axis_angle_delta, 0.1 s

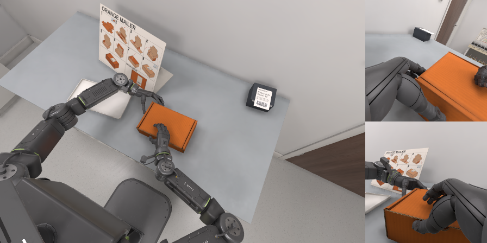R 449 20 87, 25 73 -64, 92 3 39, 44, tips 13 11 105, 18 68 105, 4 68 106, -10 68 102, -23 69 92. L 563 93 59, -51 -70 -50, -81 59 0, 81, tips 12 11 103, 18 -85 106, 4 -90 105, -11 -90 102, -24 -88 86. Base. Camera 265 -208 851, 35 16 -92, 47 -88 2

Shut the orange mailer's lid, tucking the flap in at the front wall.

right position: 0.1 -0.2 -0.4; rotation: 0.02 1.00 0.00 1.2; gripper: 4.4; thumb: 0.0 0.0 0.0; index: 0.0 0.0 0.0; middle: 0.0 0.0 0.0; ring: -0.1 -0.2 0.0; little: 0.0 0.0 0.0
left position: 0.0 0.0 0.0; thumb: 0.0 0.0 0.0; index: 0.1 -0.4 -0.2; middle: 0.0 0.0 0.0; ring: 0.0 0.0 0.0; little: 0.0 0.0 0.0
base: 0.0 0.0 0.0
